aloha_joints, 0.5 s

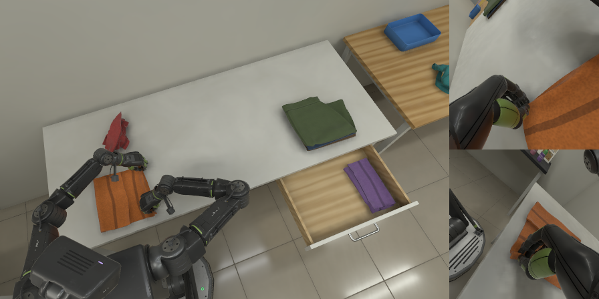R joints 57 61 -79 125 90 -50 -38, 309 -124 815, -1 5 -100, -4 100 5, 0, tips 17 46 120, 21 59 125, 4 57 123, -12 55 122, -28 57 110. L joints 73 2 -83 55 94 -59 -42, 525 -108 815, 0 6 -100, -4 100 6, 0, tips 17 -48 119, 19 -63 125, 4 -59 125, -12 -57 122, -28 -59 109. Torso joints 375. Base. Camera -84 -364 2066, 41 -13 -90, -33 -94 -2
[1.279, 0.028, -1.442, 0.960, 1.642, -1.033, -0.727, 0.00, 0.017, -0.048, 0.119, 0.019, -0.063, 0.125, 0.004, -0.059, 0.125, -0.012, -0.057, 0.122, -0.028, -0.059, 0.109, 0.989, 1.073, -1.378, 2.190, 1.576, -0.878, -0.666, 0.00, 0.017, 0.046, 0.120, 0.021, 0.059, 0.125, 0.004, 0.057, 0.123, -0.012, 0.055, 0.122, -0.028, 0.057, 0.110, 0.375, 0.000, 0.000, 0.000]

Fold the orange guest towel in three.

[1.275, 0.041, -1.445, 0.972, 1.637, -1.035, -0.725, 0.00, 0.021, -0.074, 0.104, 0.020, -0.038, 0.116, 0.005, -0.048, 0.120, -0.012, -0.054, 0.122, -0.028, -0.056, 0.109, 0.987, 1.061, -1.383, 2.188, 1.562, -0.880, -0.651, 0.00, 0.021, 0.075, 0.103, 0.019, 0.036, 0.115, 0.005, 0.046, 0.120, -0.012, 0.051, 0.122, -0.028, 0.054, 0.110, 0.374, 0.000, 0.000, 0.000]
